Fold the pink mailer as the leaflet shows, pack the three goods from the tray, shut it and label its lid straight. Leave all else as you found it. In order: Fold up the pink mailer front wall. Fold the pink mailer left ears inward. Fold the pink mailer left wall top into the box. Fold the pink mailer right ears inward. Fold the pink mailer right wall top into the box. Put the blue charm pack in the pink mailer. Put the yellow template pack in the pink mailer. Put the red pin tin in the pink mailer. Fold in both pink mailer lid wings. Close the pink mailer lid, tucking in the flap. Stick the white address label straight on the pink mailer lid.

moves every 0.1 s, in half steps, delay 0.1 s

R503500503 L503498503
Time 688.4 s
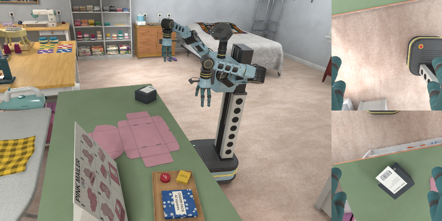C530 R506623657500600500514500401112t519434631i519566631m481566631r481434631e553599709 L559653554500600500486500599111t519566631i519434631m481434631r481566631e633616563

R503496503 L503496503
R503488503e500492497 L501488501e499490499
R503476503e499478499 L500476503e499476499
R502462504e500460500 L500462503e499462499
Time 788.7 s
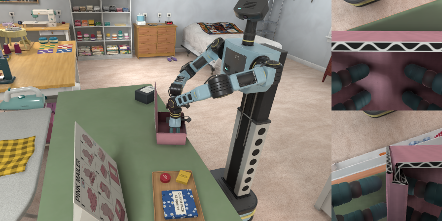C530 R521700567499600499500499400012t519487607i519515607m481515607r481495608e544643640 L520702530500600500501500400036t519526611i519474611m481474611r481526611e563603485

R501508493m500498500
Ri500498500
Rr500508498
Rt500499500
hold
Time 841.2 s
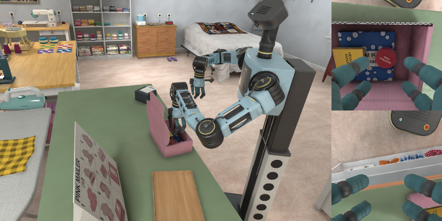C530 R553659571500600500514500401037t518473611i519527611m481526611r481474611e595614635 L521672505500600500538500407043t519530631i519470631m481471631r481529631e548630435

B495465535
B494457544
B494451551
B494445556
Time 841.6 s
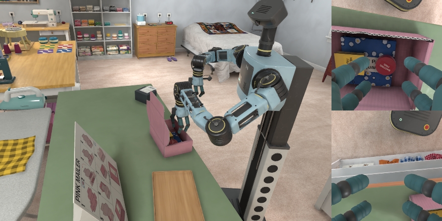C530 R552659577500600500524500403037t518473611i519527611m481526611r481474611e587614645 L526672508500600500547500412043t519530631i519470631m481471631r481529631e560630441

B494441559
B493439561
B493439562
B493441560
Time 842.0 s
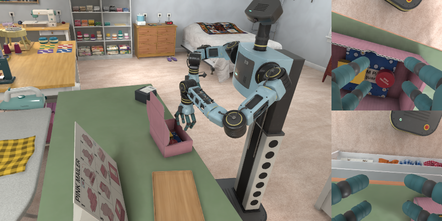C530 R545659589500600500543500410037t518473611i519527611m481526611r481474611e564614664 L534672516500600500564500423043t519530631i519470631m481471631r481529631e583630459

B494445556
B494451550
B495458543
B495466535
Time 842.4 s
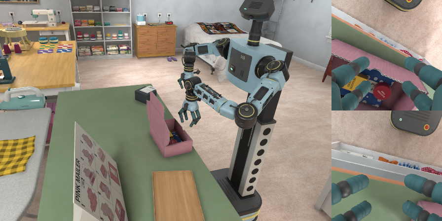C530 R539659597500600500556499417037t518473611i519527611m481526611r481474611e550614672 L539671523500600500574500433043t519530631i519470631m481471631r481529631e594630471

B497475526
B498486515
hold
hold
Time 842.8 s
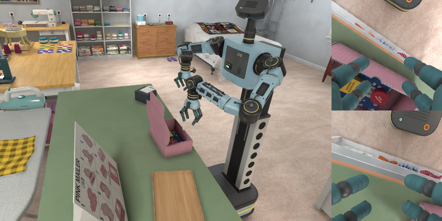C530 R535659601500600500563499422037t518473611i519527611m481526611r481474611e539614675 L541671527500600500580500439043t519530631i519470631m481471631r481529631e601630479

hold
hold
hold
hold
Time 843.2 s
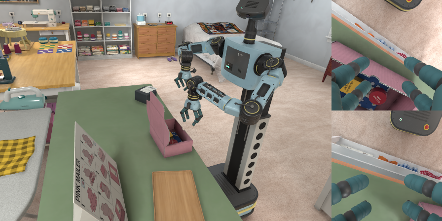C530 R536659599500600500563500422037t518473611i519527611m481526611r481474611e540614676 L541672526500600500580500439043t519530631i519470631m481471631r481529631e601630479

hold
hold
hold
Rt500498504i500503504m500503504r500497504
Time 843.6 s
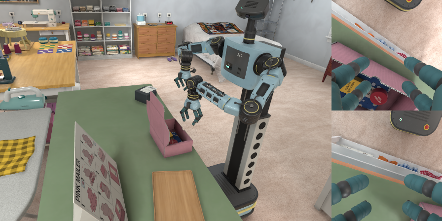C530 R536659600500600500562500422037t518473611i519527611m481526611r481474611e540614676 L541672526500600500580500439043t519530631i519470631m481471631r481529631e601630479

Rt500487513i500513513m500513513r500487513
Rt500474518i500527519m500527519r500473519
Rt500467515i500530517m500530517r500470517
Rt500477508i500524509m500525509r500476509
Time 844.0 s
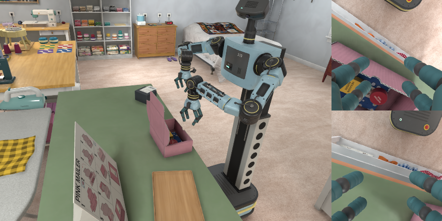C530 R536659600500600500562500422063t518460624i519539623m481538623r481461623e540614676 L541672526500600500580500439043t519530631i519470631m481471631r481529631e601630479

Ri500516502m500516502r500484502
Rt500495500m500509500
hold
Rt500500499i500498500m500498500r500501500 Lt500498500i500502500m500502500r500498500
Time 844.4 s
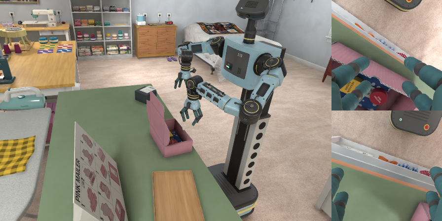C530 R536659600500600500562500422112t518436632i519564632m481565631r481436631e540614676 L541672526500600500580500439043t519530631i519470631m481471631r481529631e601630479

R482498481490492505500t500511500i500489500m500488500r500512500 L494486476500516503500t500495500i500505500m500505500r500495500
R454494456478482510500t500511500i500489500 L483466447500540508500
R430492432467472516500t500511499i500490499m500490499r500511499 L471450418499560513500t500499500i500502500m500502500r500498500
R416490420461466519500t500510499i500490499m500490499r500511499 L468442404499570516500t500496499i500507498m500507498r500492498
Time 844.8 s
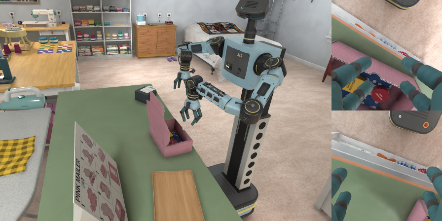C530 R533659598499600495565497424097t518444632i519557632m481557632r481444632e539614675 L540670523498600500575501433036t519526631i519474631m481474631r481526631e601628478

R412490416459464522500t500511500i500489500m500489500r500511500 L466438397499574516500t500499500i500501500m500501500r500498500
R410490417457464521500t500513500i500488500m500488500r500512500 L466438397499576516500t500496500i500506499m500506499r500493499
R409490416456464522500t500513500i500488500m500488500r500513500 L465438399499576516500t500500501i500499501m500498501r500502501
R408490417456464522500t500512500i500489500m500488500r500512500 L466438400499576516500
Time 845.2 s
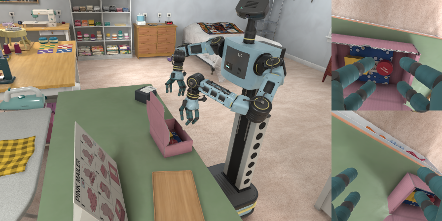C530 R519658584492596474579490440072t518457631i519545631m481545631r481456631e538616673 L534660507490600503542507410030t519523631i519477630m481478630r481522630e606621471

R408490417456464522500t500512500i500488500m500488500r500512500 L465438399499576516500
R408492417456466522500t500511500i500488500m500488500r500512500 L465438399499576516500
R408492420456466522500t500505500i500489500m500489500r500505500 L462440402498576517500
R408494426456466522500t500504500i500495500m500495500r500505500 L458446409498576517500
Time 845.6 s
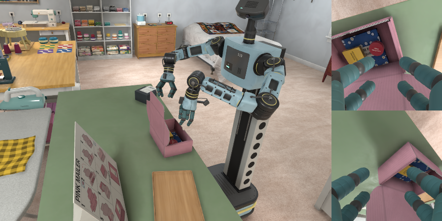C530 R504656570491586450591487460043t518472631i519532631m481531631r481470631e536619668 L528651491485598509501509400031t519524631i519477631m481476631r481523631e608614467

R409498434456466522500t500501500r500502500 L450458421498576517500
R409500443456466522500t500507499i500492498m500492498r500510498 L441472434498576517500
R411504453456466522500t500501500i500498500m500498500r500502500 L430486446498576517500
R411506461456466522500i500499500 L424496456498576517500
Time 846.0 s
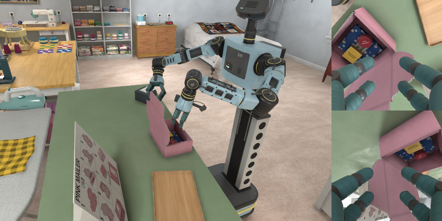C530 R489656558494571430598490482032t518476631i519525631m481525631r481475631e535624660 L520643477481597516459507409031t519524631i519476631m481476631r481524631e605610467

R431506473466474517500 L437502471498560514500
R460504485477484511500m500501500
R485500492489494506500
hold
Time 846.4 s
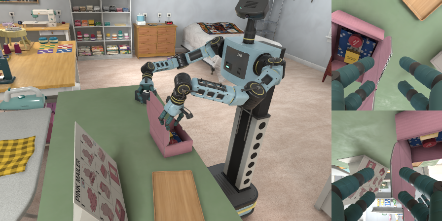C530 R477656552501555417600497499031t518476631i519524631m481524631r481476631e533629650 L509643471480595523430503429031t519524631i519476631m481476631r481524631e594606473

L504498501499502501500
hold
hold
hold
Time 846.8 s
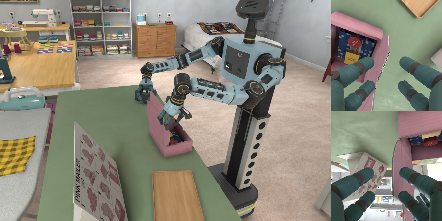C530 R477656552501554416600498500031t518476631i519524631m481524631r481476631e533629649 L509643471480595523428502431031t519524631i519476631m481476631r481524631e594605474

hold
R503498503
R504496504 L504498504
R506496505 L504500504
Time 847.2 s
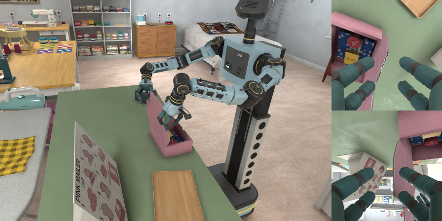C530 R477656552501554416600498500031t518476631i519524631m481524631r481476631e533629650 L509643471480595523428502431031t519524631i519476631m481476631r481524631e594605474

L504500504
hold
hold
hold
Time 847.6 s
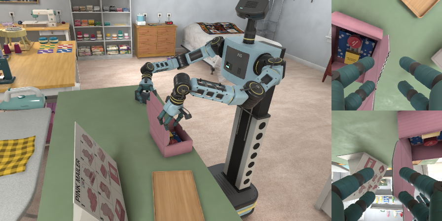C530 R477656552501554416600498500031t518476631i519524631m481524631r481476631e534629650 L509643471480595523428502431031t519524631i519476631m481476631r481524631e594606473

R508506488t500505500i500495500m500495500r500505500 L502514507t500494500i500505500m500505500r500495500
R513516477 L501530511
R517522467t500505500i500495500m500495500r500505500 L498542514t500494500i500505500m500505500r500495500
R518524462t500505500i500495500m500495500r500505500 L498546514t500494500i500505500m500505500r500495500
R519526461t500505500i500495500m500495500r500505500e499506475 L498546517t500494500i500505500m500505500r500495500
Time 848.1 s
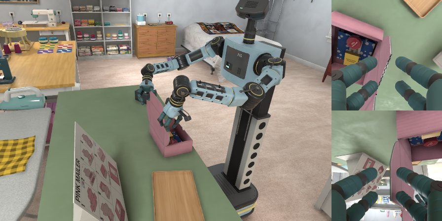C530 R478658549501554416600498500022t518481631i519520631m481520631r481480631e534630648 L509647473480595523428502431021t519518631i519481631m481480631r481519631e594607474

R519524464t500505500i500495500m500495500r500505500 L500544518t500494500i500505500m500505500r500495500
R517516475t500505500i500495500m500495500r500505500 L502532515t499500500i500505500m500499500r500495500
R516508488499500501500t500505500i500495500m500495500r500505500 L505518512i500505500m500499500r500495500
R515504498t500503500i500495500m500495500r500505500 L509506508i500505500r500495500
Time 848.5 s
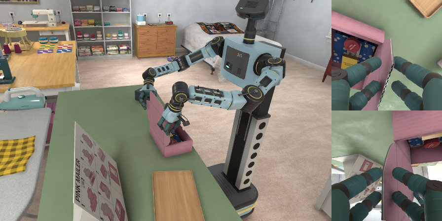C530 R481662543501554416600498500011t518487631i519514631m481514631r481486631e534631645 L508654475480595523428502431010t519513632i519486631m481484631r481514631e594611475

R517500502t500499500i500495500m500501500r500505500 L512500508i500505500r500495500
R517500502i500495500r500505500 L512500508i500505500r500495500
R517500502i500495500r500505500 L512500505i500505500r500495500
R516500503t500506497i500494497m500492497r500506497 L512498505t500493497i500507496m500509497r500492496
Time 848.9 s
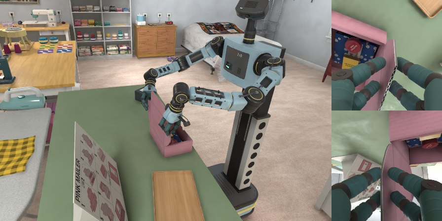C530 R483662543501553415600499500005t518487632i519508631m481513631r481491631e534632647 L509655476480595523428502431007t518515632i519492631m481483631r481508631e596612474

R516498503t500515493i500482490m500479490r500518490 L512498505t501482491i500522486m500526488r500477486
Rt500515493i500483489m500479490r500518489 Lt501473485i500532475m500538477r500467474
Rt500515493i500481488m500478488r500520487 Lt500473485i500533473m500537475r500468474
Rt500517492i500478486m500475486r500523485 Lt500475485r500469474
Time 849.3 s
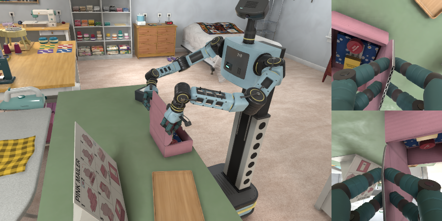C530 R485662543501554416600499500000t518490630i519504629m481509630r481495630e535632648 L510655477480595523428502431000t519510629i519497629m481488630r481501628e597613473

Rt500520490i500475482m500472482r500527481
Rt500522488i500471479m500468479r500530478 Lt500476486
Rt500524486i500468475m500466475r500532474
R506498503500506500500t500525485i500467473m500464473r500534472 L503498503500494500500
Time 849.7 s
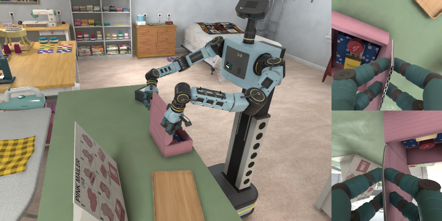C530 R485663543501554416600499500000t518491630i519503629m481509630r481496629e535632648 L510655477480595523428502431000t518510629i519497629m481488630r481501628e597613473

R509498502500516500500 L506496505500484500500
R516500501501528501500 L509498508500472500500e515500489
R523500499501540501500 L512498511499458501500
R528498498500550500500 L514498515499450501500
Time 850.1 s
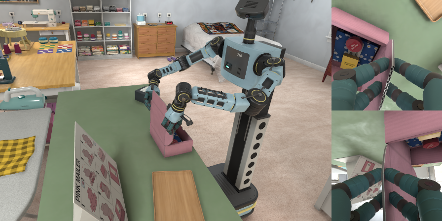C530 R486663543490554417599499487000t518491630i519503629m481508629r481496629e536632652 L511655477477595520437501422000t518510629i519497629m481488630r481501628e600613471

R532496494500554500500 L514496518500446500500
R532496491500554500500 L511496521500444500500
R530496487500556500500 L508498521500444500500
R527496484499556501500m500466475r500534473 L507498522500442500500
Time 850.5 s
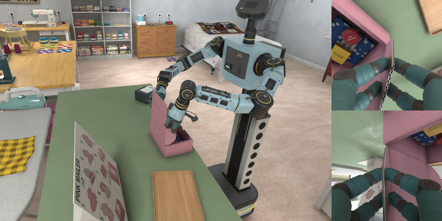C530 R490663543469555422593499462000t518491630i519503629m481507629r481495630e538634655 L513655479473595513460501408000t518510629i519497629m481488630r481501628e603614469

R526496483499558501500 L504498522500444500500
R526496480500558503500 L503498524500444500500
R524496479501558501500 L501498525500444500500
R523496477501558501500m500468477r500535472 L500498527500444500500
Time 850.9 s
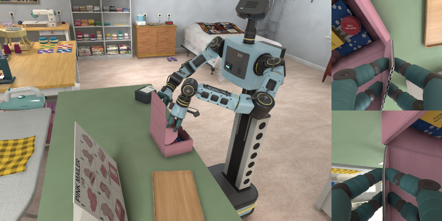C530 R493663541446555436576499435000t518491629i519504629m481506629r481494630e545643650 L513655481470595503491501400000t518510629i519497629m481489629r481502629e605615469

R520496478501558501500 L499498526499444499500
R519496476501558501500 L497498527499444499500m500533477r500467472
R517496475501558501500 L496498526499444499500
R521500476499554507500 L502500528497448506500
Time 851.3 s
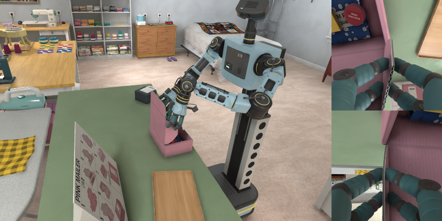C530 R495663538428555457551499414000t518491629i519504629m481506629r481493630e551651636 L513655484471596493523500403000t518510629i519497629m481490629r481503629e603616470

R529506480492550517500 L513504530495452517500
R535514488489538530500 L527510532490462532500
R541522499484524542500 L540518533487476542500
R541528508481510548500t500523486r500537470 L547524531483490549500
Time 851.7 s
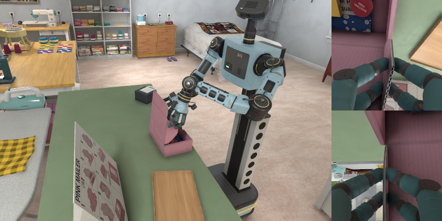C530 R498664536414545476526498404000t518491629i519504629m481506629r481493630e557654624 L515656487465592482548501412000t518510629i519497629m481490629r481503629e604619471

R540534512480502552500 L551530530480498552500
R537538512482494553500 L550534528479506551500m500532477r500466471
R532540512486488552500 L548536524477512547500
R525536514493482547500 L541534520475518540500
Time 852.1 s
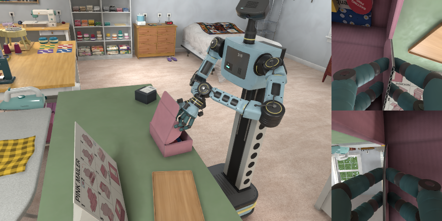C530 R504668538405517475525494403000t519492629i519504629m481506629r481493630e562657627 L522660490442576471549505413000t518510629i519497629m481490629r481503629e618624466

R518530513497480540500 L533528517478520531500
R512522511502482528500 L523522513481518521500
R507514507504488517500 L516514509
hold
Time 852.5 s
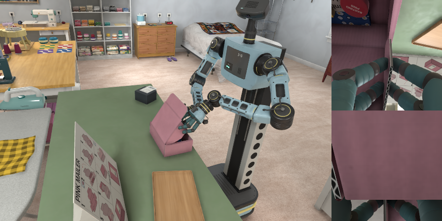C530 R506672540406496465535497406000t519492629i519504629m481505629r481493630e561657633 L527664492427560469541503409000t518509629i519496629m481492629r481504629e629625465

Lt500478487i500533474m500530478r500465470
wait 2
Lt500483491i500527482m500524485r500471479
Lt500494497i500510495m500509496r500489494
Lt500501500i500499500m500499500r500501500
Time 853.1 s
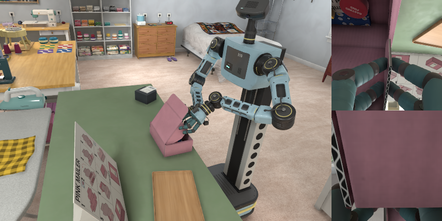C530 R506672540407495464536498407000t519492629i519504629m481505629r481493630e561657634 L527664492426560469540503408000t519509629i519496629m481491629r481504629e630626465

Lt500503500i500497500m500497500r500503500
Lt500504500i500495500m500495500r500504500
Lt500518501i500478501m500482501r500521500
Rt500522487i500466471 Lt500523500i500478501r500526499
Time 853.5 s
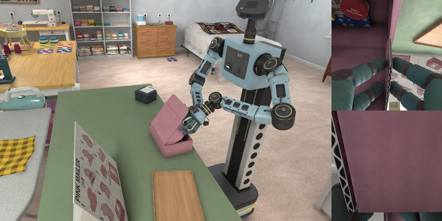C530 R506673540407495464536498407000t519492629i519504629m481505629r481493630e561657634 L527665492426560470539502408003t519512630i519493629m481489629r481509630e630626465

Ri500466472m500469476r500538467 Lt500514501i500483501m500486501r500520500
Lt500503500r500508500
Lt500498501r500500501
Ri500467473r500537470 Li500498500
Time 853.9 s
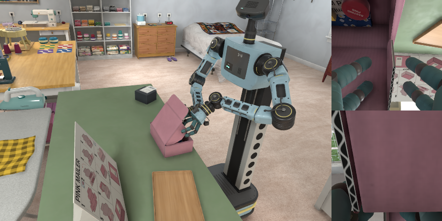C530 R506673540407495463537498407000t519492629i519504629m481506630r481493630e561657634 L527665492426560470539502408042t519531631i519472631m481472631r481531630e630626465

hold
L504496501
Ri500466471r500538468 L519484509
L535472515500498500500
Rt500522488i500467473r500537469 L551462521507490498500e511482491
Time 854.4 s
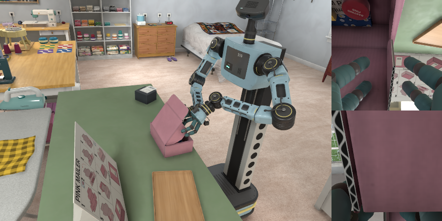C530 R506673540407495463537498407000t519492629i519504629m481506630r481493630e561657634 L529664493426560470539501408042t519529631i519471631m481471631r481530631e631625464

L557458524517478496500
Ri500466472 L555462525527464494500
L548466524534454492500
L544472523539448492500
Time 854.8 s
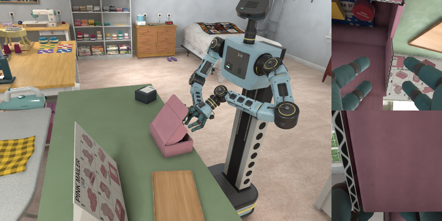C530 R506673540407495463537499407000t519492629i519504629m481506630r481493630e561657634 L536658496430563467548508412042t519529631i519471631m481471631r481530631e632623463

L542474522542444492500
L541474520542442492500
L540470525542442492500
L536462529542442489500
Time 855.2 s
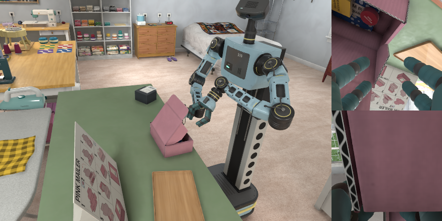C530 R506673540407495463537499407000t519492629i519504629m481506630r481493630e561657634 L544654500445575464574524437042t519529631i519471631m481471631r481530631e626627466

L529452537542442489500e435512525
L518432551543444491500e410470516
Rm500469475r500538468 L506410565542444492500e391412502
L497392578542444492500e382370499
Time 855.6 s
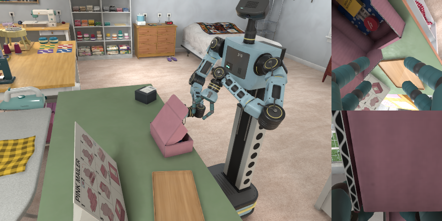C530 R506673540407495463537499407000t519492629i519504629m481506630r481493630e561657634 L548648505458585468589531466042t519529631i519471631m481471631r481530631e618628469

L488388583541444491500e387356512
L459402579539446489500e399366525
L426426573535452491500e410384543
Re500500497 L393458560531460493500e423402550
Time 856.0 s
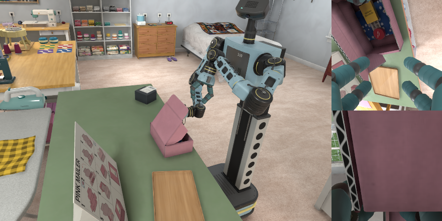C530 R506673540407495464537499407000t519492629i519504629m481506630r481493630e561657634 L546631517471593477595530501042t519529631i519471631m481471631r481530631e600608470

Re501500496 L372484550525468496500e431418556
L361502539521472497500e433446566
Re499502499 L359508535518476500500e435470576
L371518530516478501500e443492575
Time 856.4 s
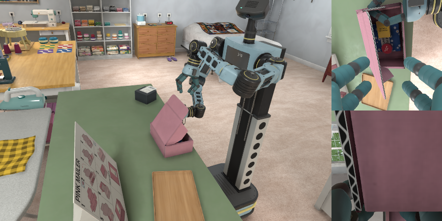C530 R506673540407496464537499407000t519492629i519504629m481506630r481493630e561656634 L527627526479597486594524525042t519529631i519471631m481471631r481530631e587594479

L392530527514482502500e450506571
L427542518e469514547
Rr500538467 L461548511
L486538504
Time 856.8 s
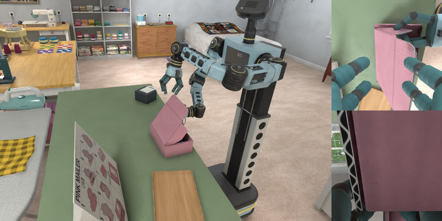C530 R506673540407496463537499407000t519492629i519504629m481506630r481494630e561657634 L509632531482598491591520536042t519529631i519471631m481471631r481530631e579594490

L496522502
hold
hold
hold
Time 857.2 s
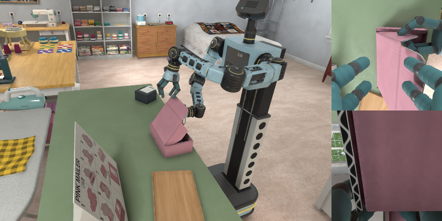C530 R506673540407496464537499407000t519492629i519504629m481506630r481494630e561657634 L507636531481598492590521537042t519529631i519471631m481471631r481530631e578596491

hold
hold
Rt499521489
L501498499
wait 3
L514508502
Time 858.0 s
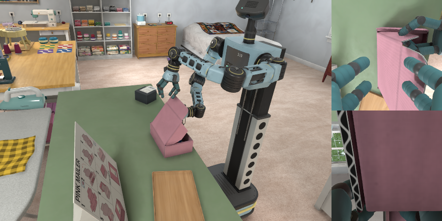C530 R506673540407496464537499407000t518492629i519504629m481506630r481494630e561657634 L507636531480598492590521537042t519529631i519471631m481471631r481530631e578596491

L527516503501502499500
L533526505503504494500
L533532505504502493500
L527536508504502490500
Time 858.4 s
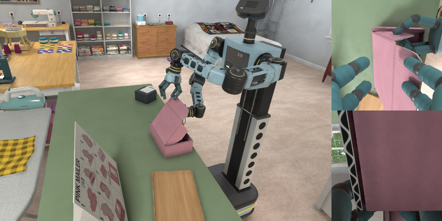C530 R506673540407496464537499407000t518492629i519504629m481506630r481494630e561657634 L510639531482598493591520536042t519529631i519471631m481471631r481529631e579597489

Rt500521489m500468475r500537469 L525542509504500490500
L519546506504500487500t500502500r500502500
L513552504505500488500t500503500
L504552501504500490500t500504500r500504500
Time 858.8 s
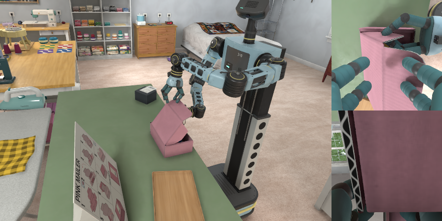C530 R506673540407495464537499407000t518492630i519504629m481506629r481494630e561657634 L514646533489599496592512536041t519527631i519471631m481471631r481528630e580601489

L499552499504500490500r500504501
L493550496504500490500t500504501
L487548494504500487500r500503501
L480546490504500487500t500501500
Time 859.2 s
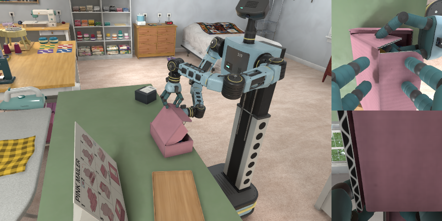C530 R506673540407495464537499407000t518492630i519504629m481506629r481494630e561657634 L513653532494600498593506537044t519531631i519471631m481471631r481529630e579604490

L477540490504500490500t500499500r500504501
L481530491503500494500i500501500m500501500r500500501
Rr500538468 Lt500495499i500506499m500506499r500493499
Lt500494499i500509499m500508499r500490499
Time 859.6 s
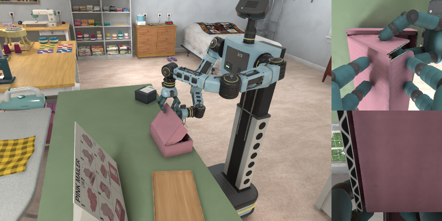C530 R506673540407496464536499407000t518492630i519504629m481506629r481494630e561657634 L509658531501600500593499537042t519531631i519472631m481472631r481530631e577606495

Lm500507499
Li500505499
Li500503499m500504499r500494499
Rt500511495i500481488m500482489r500522487 Lt500499500i500501500m500501500r500497500
Rt500499500i500499500m500501500r500501500 Li500499500m500500501r500498500
